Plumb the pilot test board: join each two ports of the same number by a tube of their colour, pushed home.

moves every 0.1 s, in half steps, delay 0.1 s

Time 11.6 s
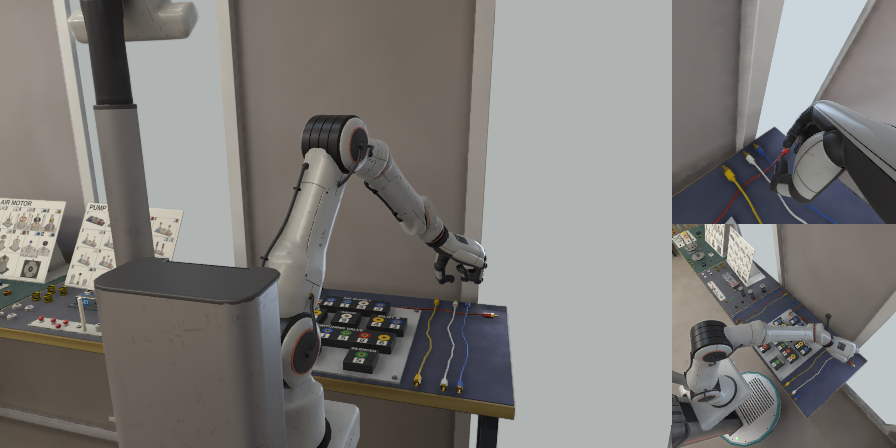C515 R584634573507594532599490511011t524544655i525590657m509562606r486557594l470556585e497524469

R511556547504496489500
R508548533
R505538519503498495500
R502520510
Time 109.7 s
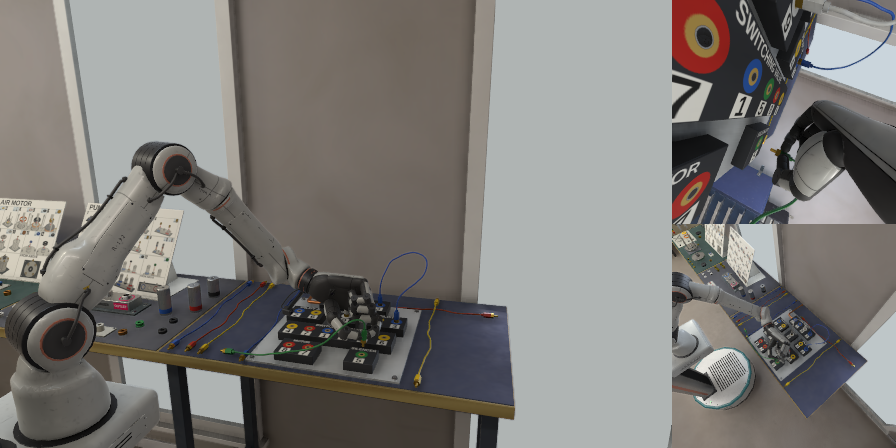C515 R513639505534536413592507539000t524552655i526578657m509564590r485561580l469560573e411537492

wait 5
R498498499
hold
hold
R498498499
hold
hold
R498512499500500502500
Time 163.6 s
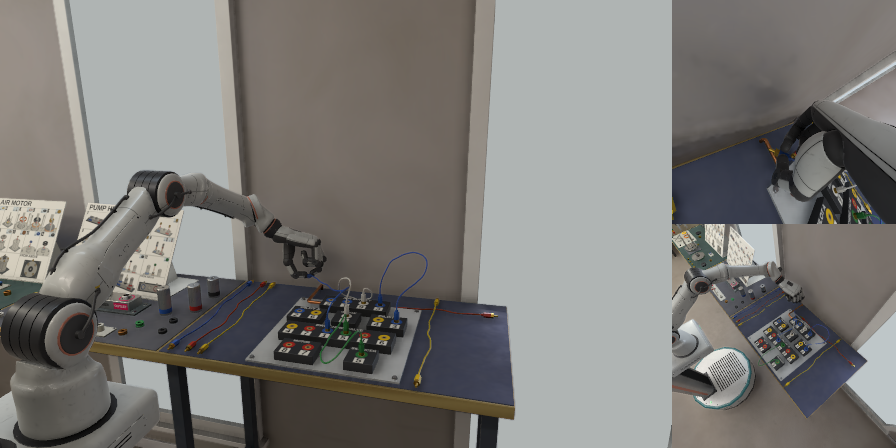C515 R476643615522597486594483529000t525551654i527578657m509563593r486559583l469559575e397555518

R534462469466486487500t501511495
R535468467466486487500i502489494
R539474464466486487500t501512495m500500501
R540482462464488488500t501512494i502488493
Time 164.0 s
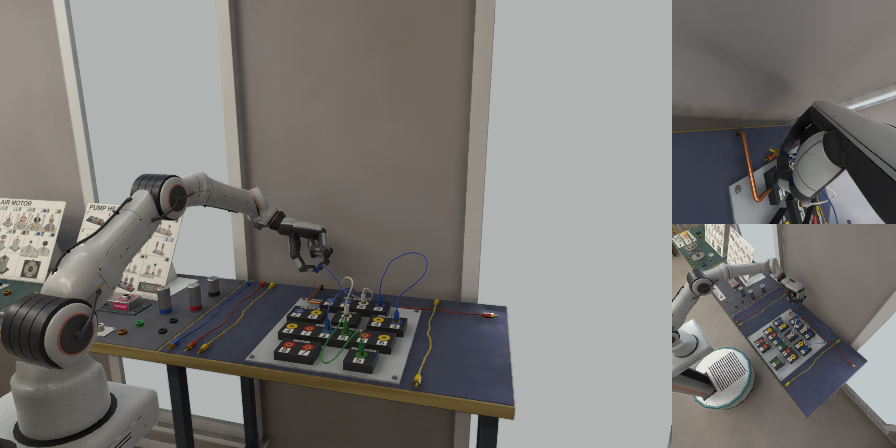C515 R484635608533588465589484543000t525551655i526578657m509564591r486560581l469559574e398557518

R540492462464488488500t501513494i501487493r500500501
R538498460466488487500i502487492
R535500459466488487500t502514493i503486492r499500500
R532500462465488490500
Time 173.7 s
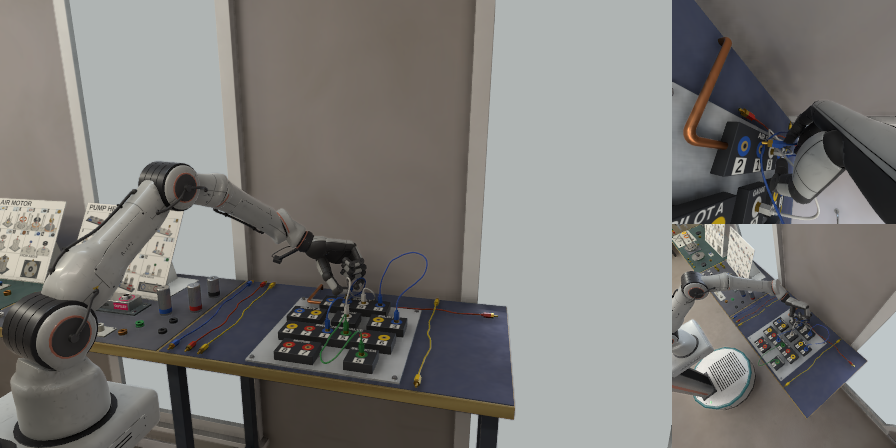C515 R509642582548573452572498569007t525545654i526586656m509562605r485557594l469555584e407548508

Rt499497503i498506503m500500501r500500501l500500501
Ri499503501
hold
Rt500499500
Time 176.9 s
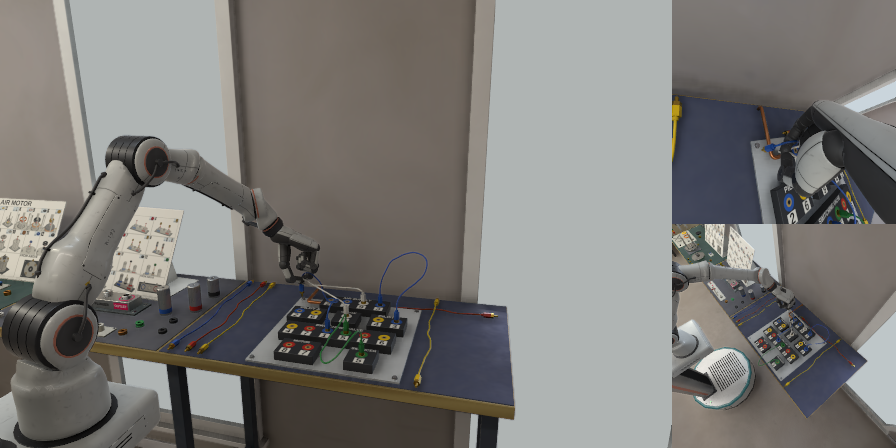C515 R470641594508599485586501551000t519560655i527574657m509564589r486560580l469560572e396534499

hold
hold
hold
R496482511497494495500
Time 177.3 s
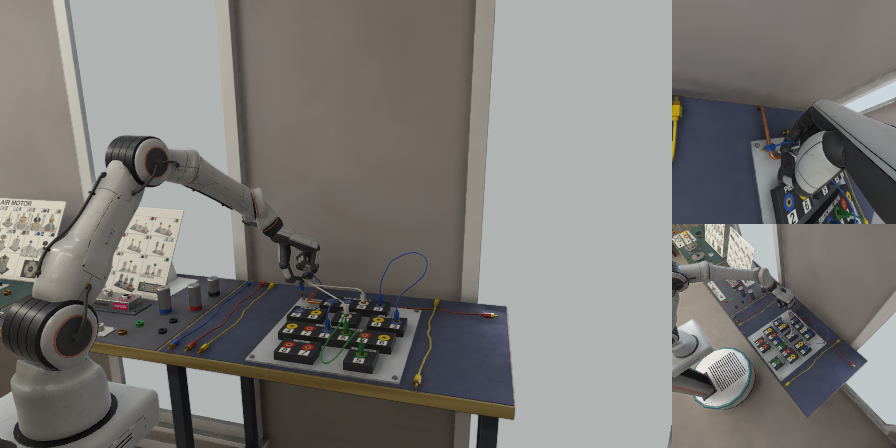C515 R470641594508599485586501551000t519560655i527574657m509564589r486561579l469560572e396534499

R514468505492492492500
R525446502482490486500i504483490
R531430499473486480500
R534416498470486476500
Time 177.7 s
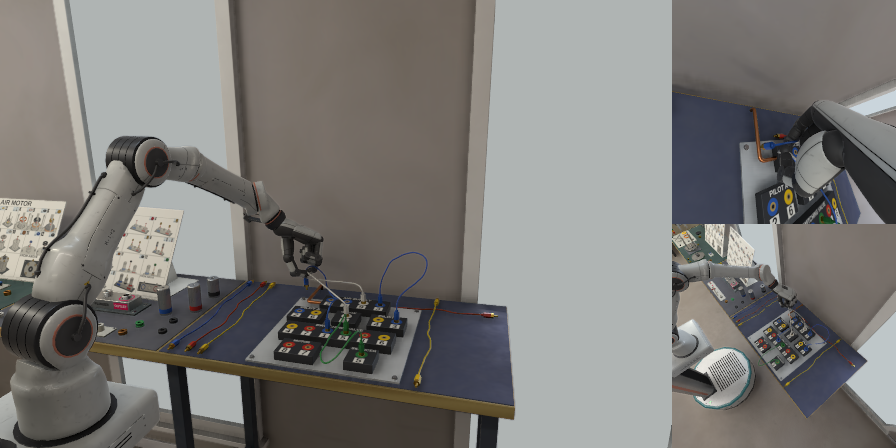C515 R475634593515596477583500555000t520559655i527573656m509564589r486561579l469560572e396534499

R538412497470486476500
R551414496475488479500
R560422494479490482500t507517490
R574428491487492487500t507518490
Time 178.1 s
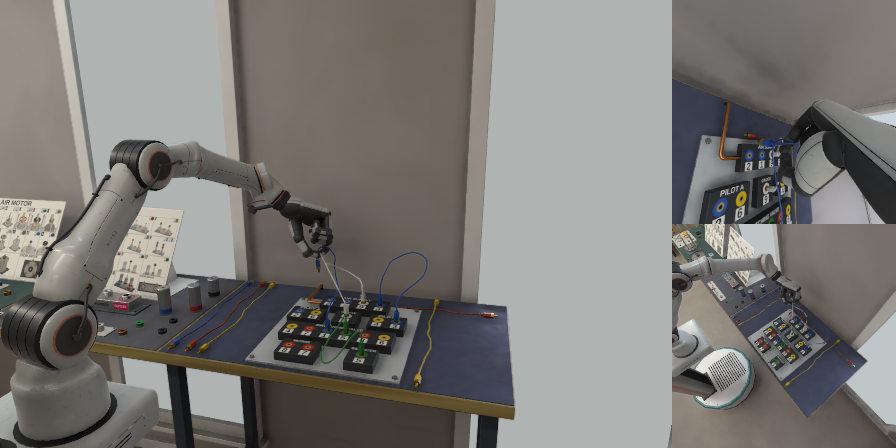C515 R487618590530587461578501562000t520558656i527572657m509564589r486561579l469560572e397536501

R582436489492494492500
R589448487i504484489
R595460486t507519489
R600472487
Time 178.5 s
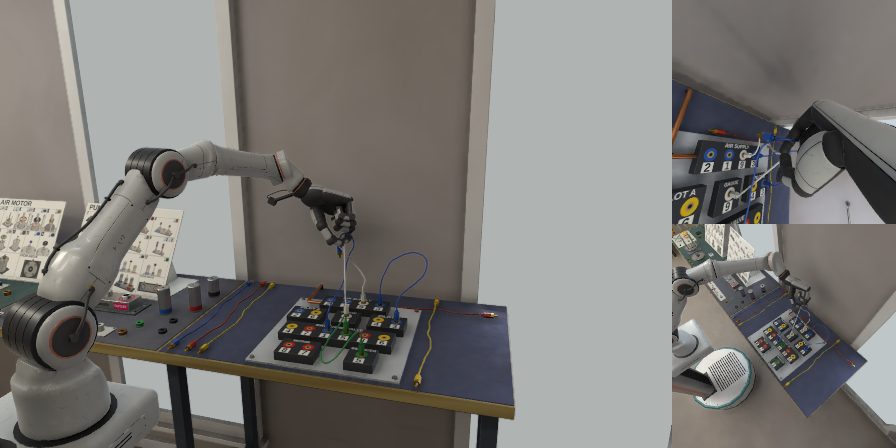C515 R505609587534583457577502564000t520557656i527571657m509564589r486561579l469560572e404541502

R600484489i504484489
R599492491
R593496493
R577494494t505523487
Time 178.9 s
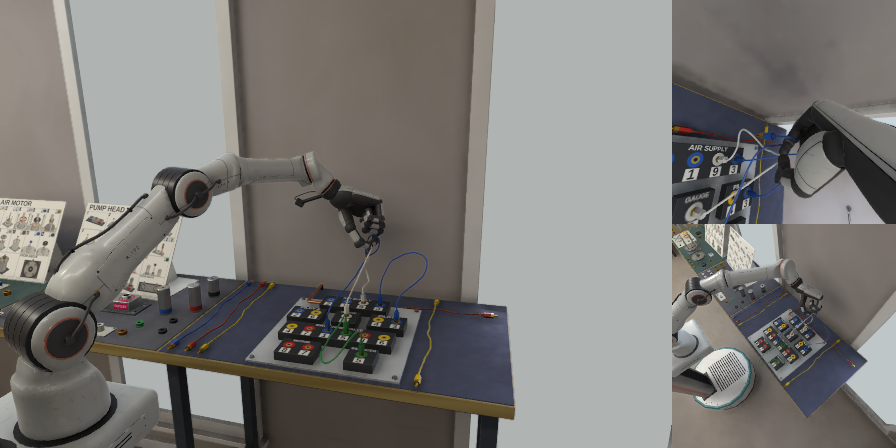C515 R525611583534584456577503564000t522554658i527569657m509564589r486561579l469560572e415552505

R561486496
R537476500503498493500
hold
Rt502528483
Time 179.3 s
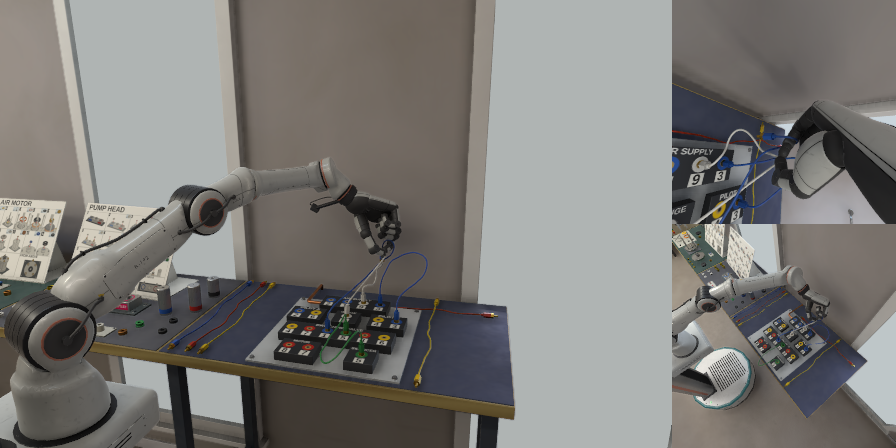C515 R534614582534583457576502564000t525549661i528566655m509564589r486561579l469560572e422562507

hold
R509470502
hold
hold
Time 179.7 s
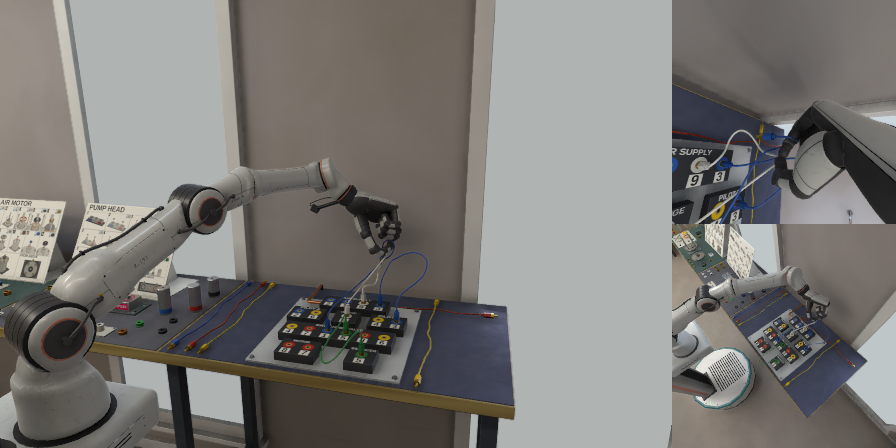C515 R534614582535583457576502565000t525549661i528566655m509564589r486561579l469560572e422561507

hold
hold
hold
hold
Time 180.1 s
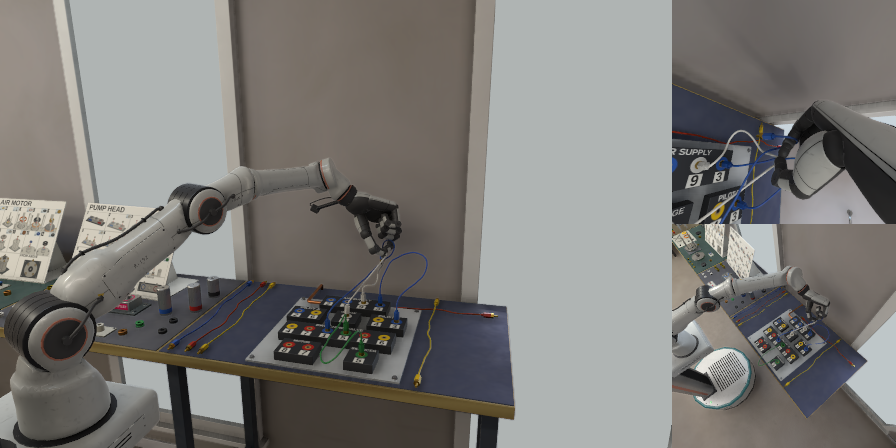C515 R534614582535583457576501565000t525549661i528566655m509564589r486561579l469560572e422561507

hold
Rt502529483
hold
R506478501t501524486i501495494m500500503r500500502l501499502
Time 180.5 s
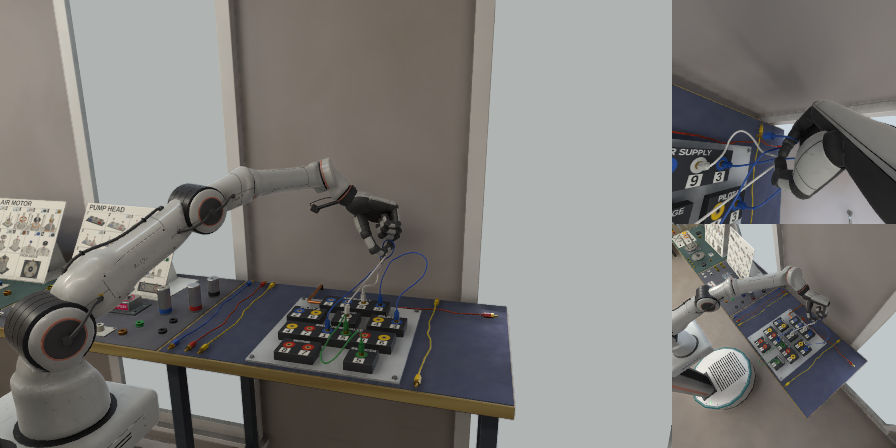C515 R534614582535583457576501565000t525549661i528566655m509564589r486561579l469560572e422561507

R502486500t500513490i499506498m500496506r500499505l502497504
R501490498t499502493i498516501m500496512r500497511l501498507
R501496496t498500494i495517502m499498511r500498507l501498510
R498510492t499495500m499501509l500499507
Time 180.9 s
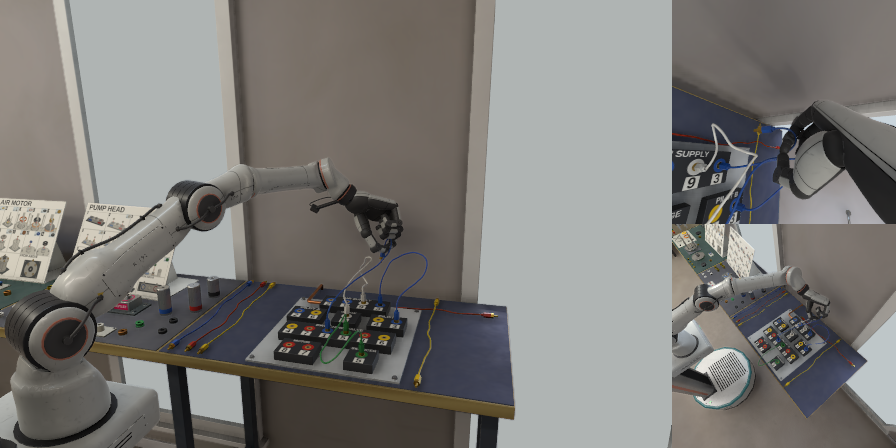C515 R535613582536583458576500565000t525554654i528577655m509560598r486558587l470557578e421559506

R498508492i498505501m500502506r500500503l500499505
Ri499501500m500501503
Rr500500503
Ri500499500r500499502
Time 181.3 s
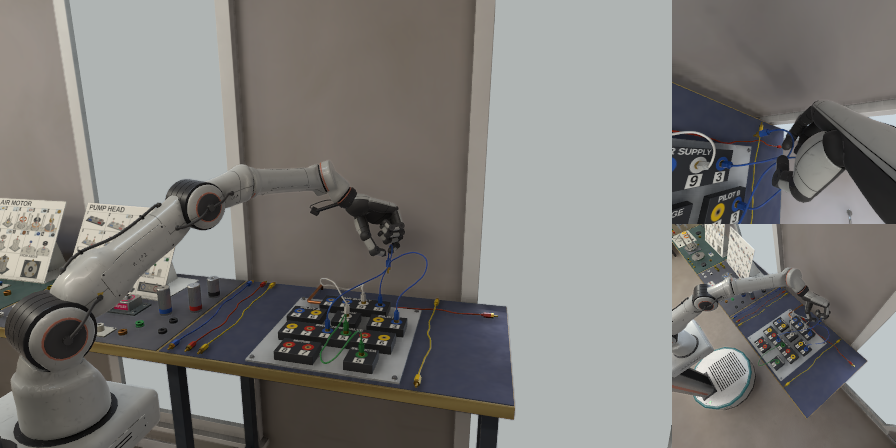C515 R535615581536583457576500565002t524550655i525585657m509561605r486558592l469556585e421559506

Rr500499502
hold
hold
hold
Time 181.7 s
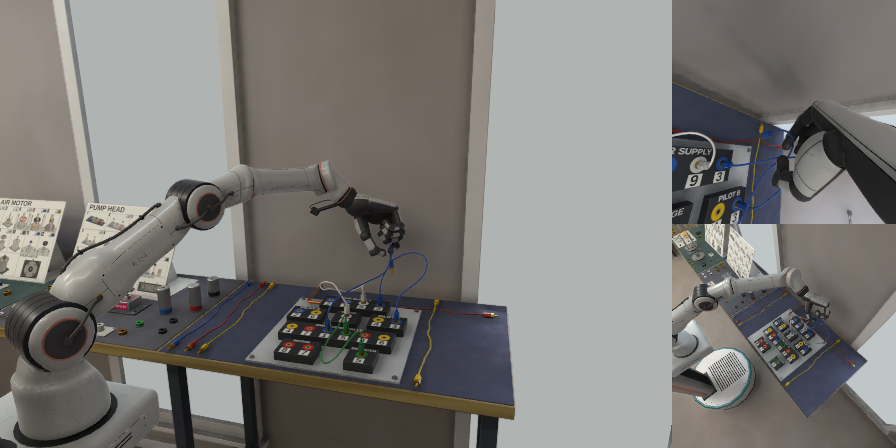C515 R535615581536583457576500565002t524550655i525585657m509561605r486557594l470556585e421559506

R498496499
hold
R495496497
hold
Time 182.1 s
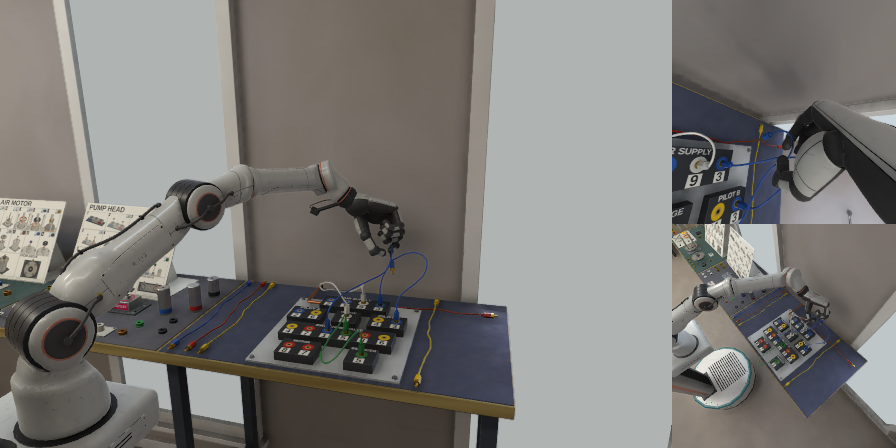C515 R534615581536583457576500565002t524550655i525585657m509561605r486557594l470556585e421559506

R498496499
hold
hold
hold
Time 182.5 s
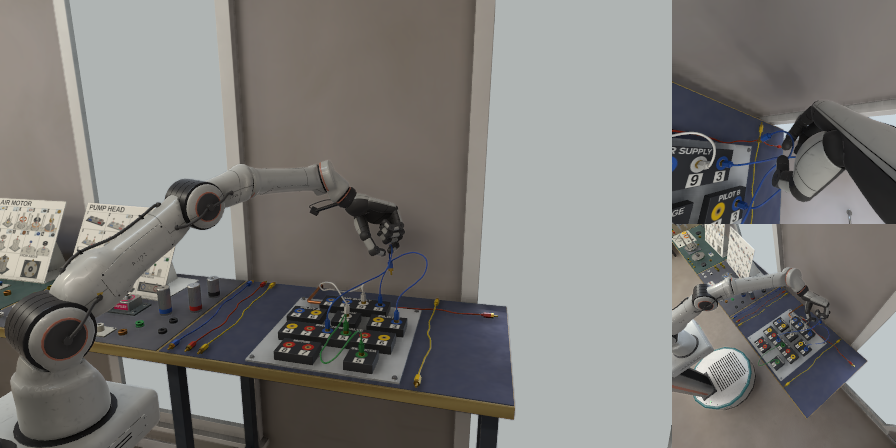C515 R534615581536583457576500565002t524550655i525585657m509561605r486557594l470556585e421558506

hold
hold
hold
hold
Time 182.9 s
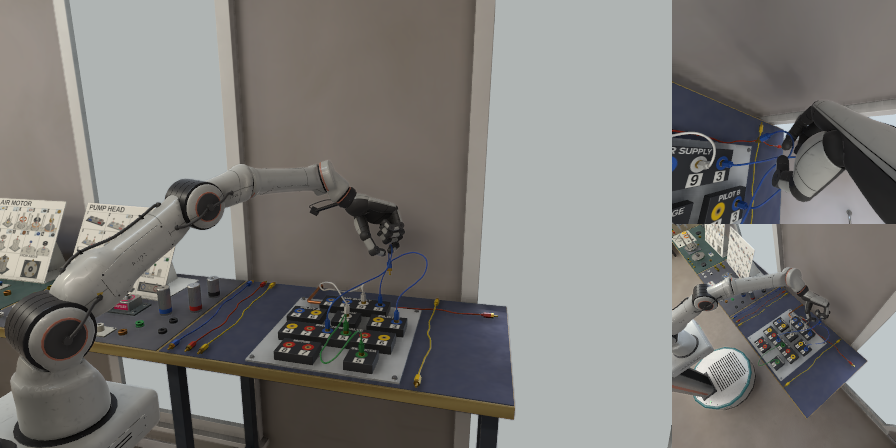C515 R534615581536583457576500565002t524550655i525585657m509561605r486557594l470556585e421558506

hold
hold
hold
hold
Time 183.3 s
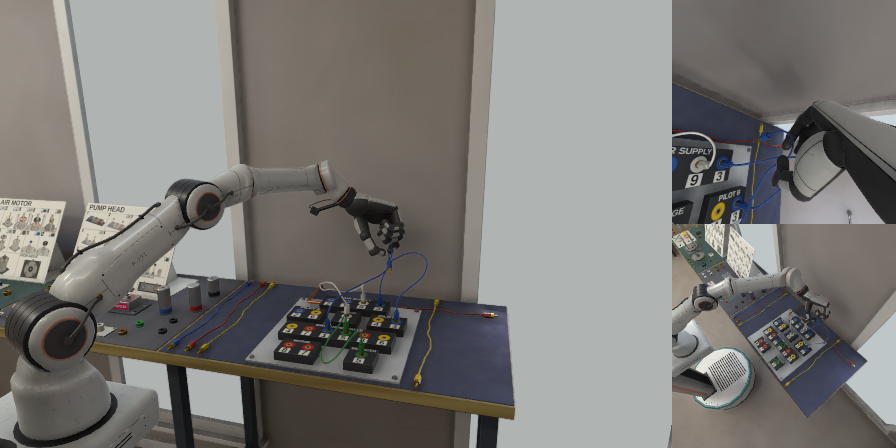C515 R534615581536583457576500565002t524550655i525585657m509561605r486557594l470556585e421558506

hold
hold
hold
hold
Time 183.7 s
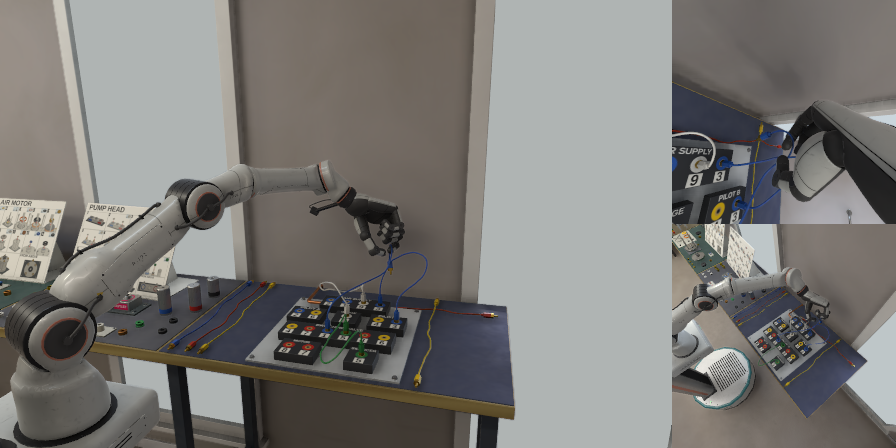C515 R534615581536583457576500565002t524550655i525585657m509561605r486557594l470556585e421558506

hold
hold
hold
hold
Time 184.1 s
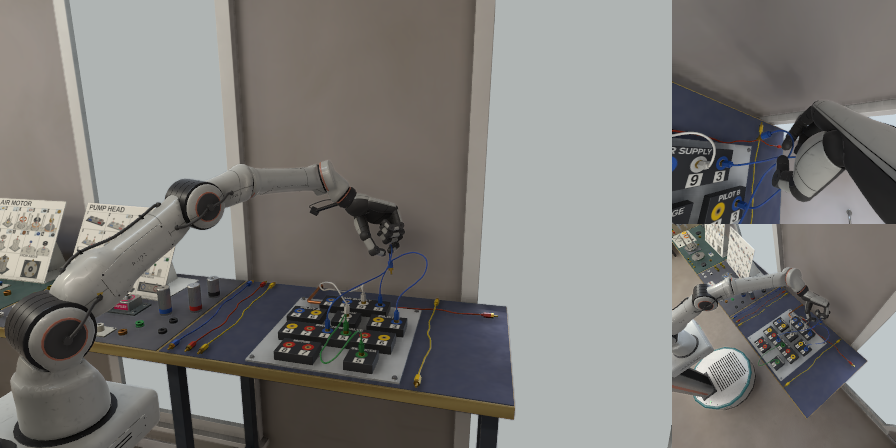C515 R534615581536583457576500565002t524550655i525585657m509561605r486557594l470556585e421558506

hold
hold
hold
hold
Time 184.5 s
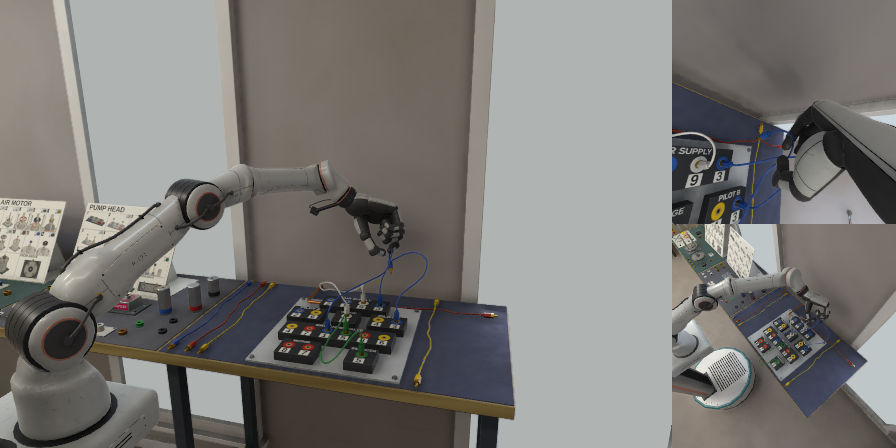C515 R534615581536583457576500565002t524550655i525585657m509561605r486557594l470556585e421558506

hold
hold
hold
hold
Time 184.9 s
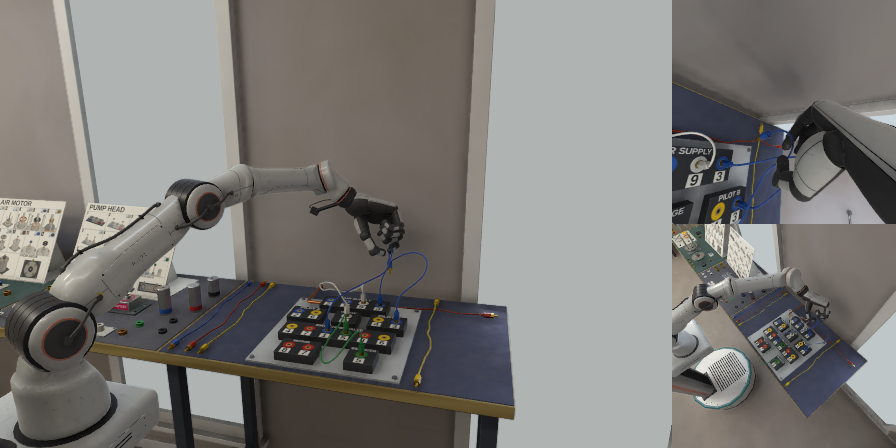C515 R534615581536583457576500565002t524550655i525585657m509561605r486557594l470556585e421558506

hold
R488490503t500502500i500498500
R477482507t500505500i500495500
R466472514
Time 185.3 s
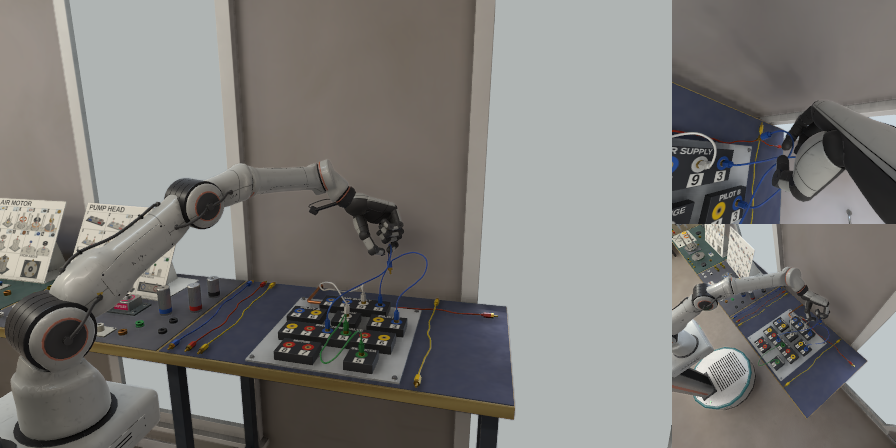C515 R533614582536583457576500565001t524551655i525584657m509561605r486557594l470556585e420558506

R461470517t501504500i501494500
R447470521t501504500i501494500
R432472524502498501500t500504500i501494500
R422476525t500504499i501494499
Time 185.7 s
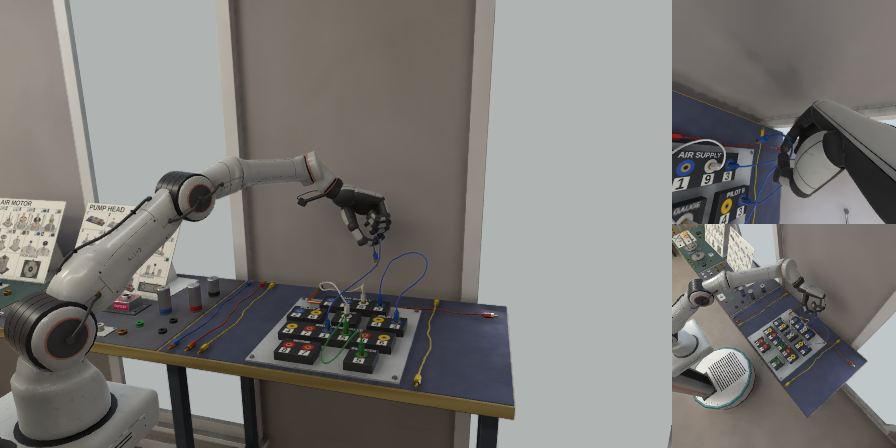C515 R523608587536583458576500565000t525556655i526577657m509561605r486557594l470556585e416554506

R416482526500498502500t500504499i501494498
R412492529501500504500t500505499
R414494526503504503500
R413496525503506505500t500505499
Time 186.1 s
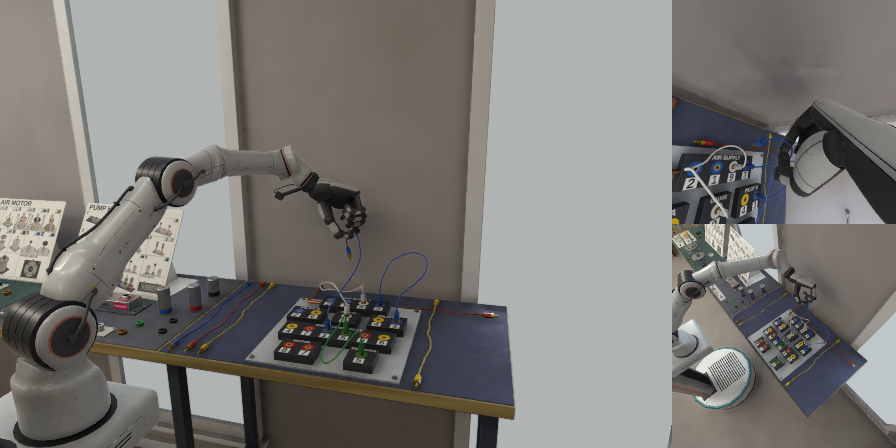C515 R506605593536584460575499566000t524558656i527575658m509561605r486557594l470556585e407546506

R413498525503506505500t500502498i500498498
R413508525503504505500t501505497i501495497m500500498r500500498l501500498
R415518524503504505500t501508495i501491495m500499495r500500496l501500496
R421530523503506505500t502510495i502489494r500500496
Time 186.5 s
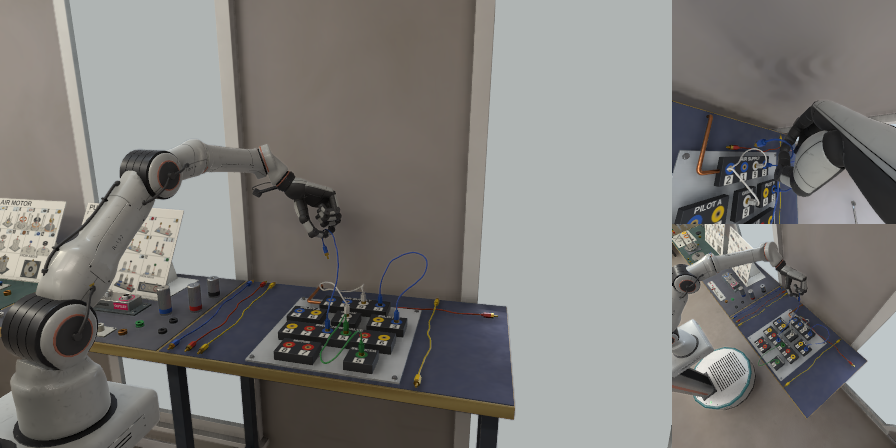C515 R487607599532586461578499563000t524558655i527575657m509561604r486557593l470556584e399542506

R427542521503506505500m500500495r500500496l501501496
R430552518506506507500m500500495r500500496l501501496
R438558515510510508500t501510495r500500496
R447564512512512509500m500500496r499501496l500501497
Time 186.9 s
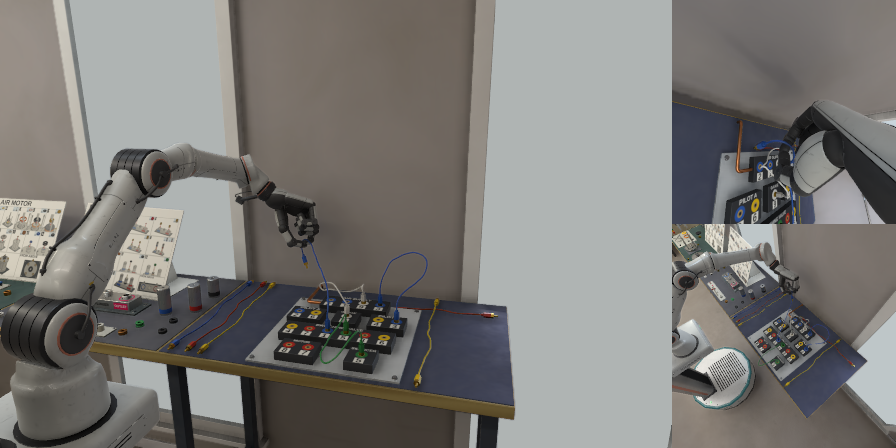C515 R471617604527589464580500559000t524559655i527574657m509561597r486557587l470557578e393541508

R456572512515512511500m500500496r499501496l500501497
R471578509517512512500m500500496r500501496l500501497
R483580506517512512500m500501496r500501497l500501497
R499578502517512512500r500502498
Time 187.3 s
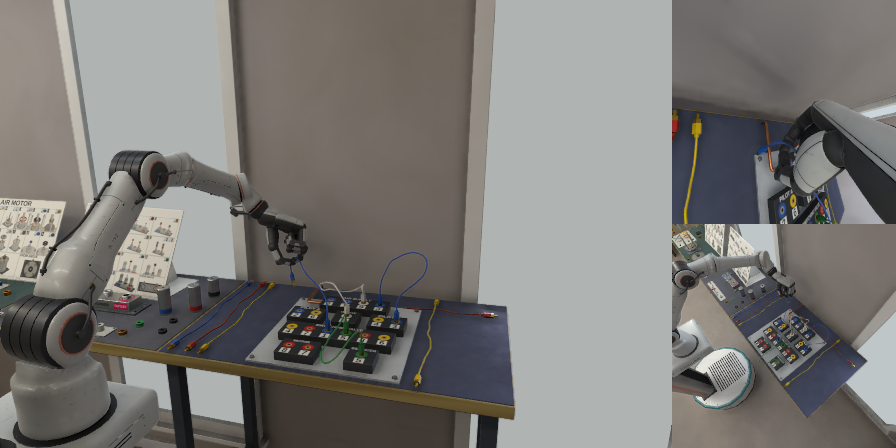C515 R462633607517594472586500552000t524559655i527574657m509561592r486558582l470558575e392543510

R506574499519510510500m500502498r499502498l500501498
R508564492516508508500m500502498
R508552490514508507500r499502499l500501499
R506536490512506505500r500502499
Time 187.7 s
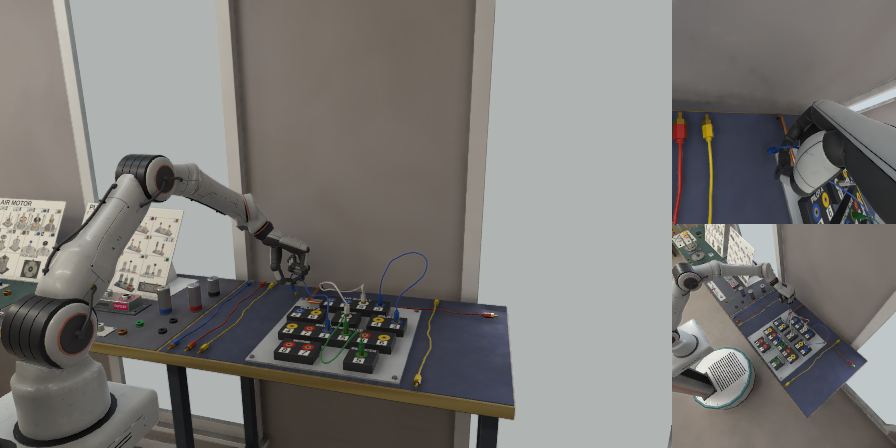C515 R463649608509598482589500545000t524559655i527574657m509564589r486559580l469559572e394545511

R504528491509504504500
R503512495
Rt502508496i501492495
Rt501506498i500494497
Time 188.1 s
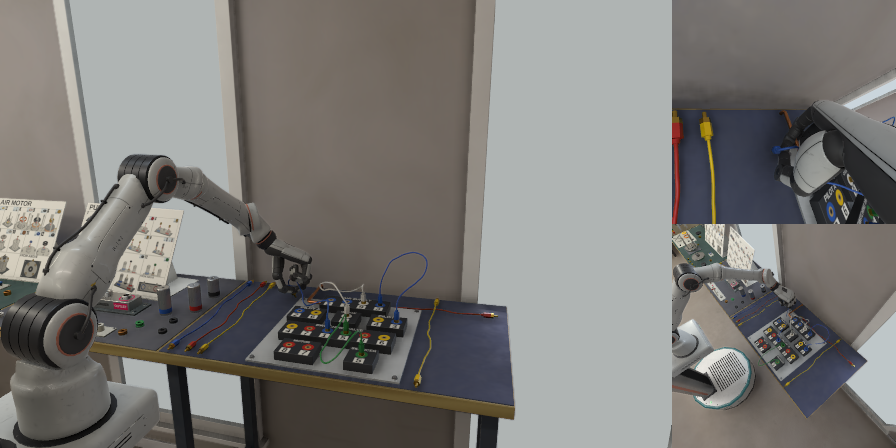C515 R464654607506599487590500543000t524559655i527574657m509564589r486561579l469560572e396545510

R500498498t501505498i500495497
Rm500500501
Rr499500501l501499501
hold
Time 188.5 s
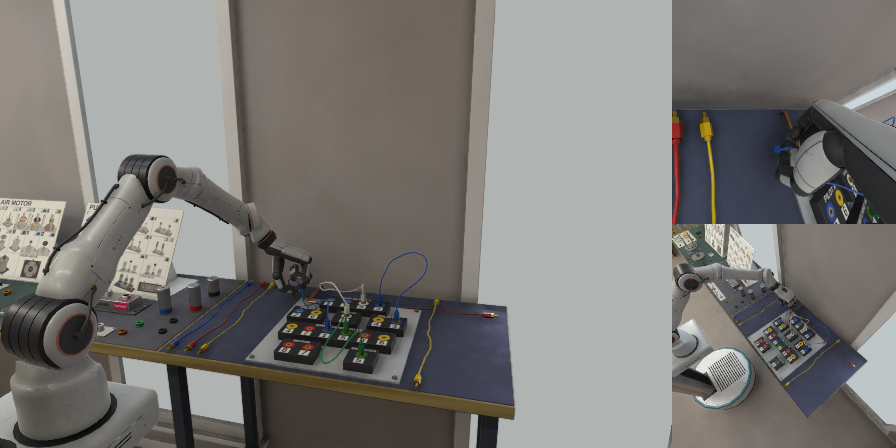C515 R464654607506599487590500543000t524558655i526575657m509564589r486561579l469560572e396545510

Rt501506497i501494497
R501500498t501507496i501493496r500500499
R502500500t501508496i501492496l500500499
Rt501507497i501493496r500501499
Rt501505498i501495497
